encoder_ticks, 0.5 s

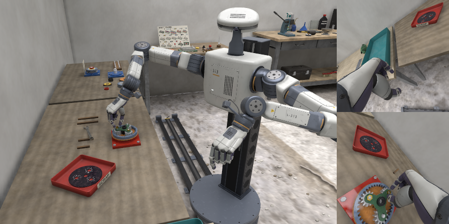R joints 111 68 -124 116 -125 56 -110, 543 -332 92, -1 -1 -100, 99 -15 -1, 6, tips 16 31 124, 15 63 126, 6 43 74, -10 40 66, -22 39 60. L joints 63 72 -55 126 64 -74 43, 494 276 163, 0 0 -100, -99 17 0, 32, tips 15 -14 124, 15 -79 126, 6 -43 74, -9 -40 66, -21 -39 60. Torso joints 614. Base. Camera 1109 682 705, -61 -67 -44, -74 67 -1
3315,2818,635,3362,630,2687,793,6,16,31,124,15,63,126,6,43,74,-10,40,66,-22,39,60,2770,2863,1418,3481,2781,1202,2532,32,15,-14,124,15,-79,126,6,-43,74,-9,-40,66,-21,-39,60,614,0,0,2048

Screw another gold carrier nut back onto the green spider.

3318,2866,627,3289,884,2493,259,7,16,32,124,15,62,126,6,43,74,-10,40,66,-21,39,60,2770,2863,1418,3481,2780,1202,2532,32,15,-14,125,15,-79,126,6,-43,74,-10,-40,66,-21,-39,60,614,0,0,2048
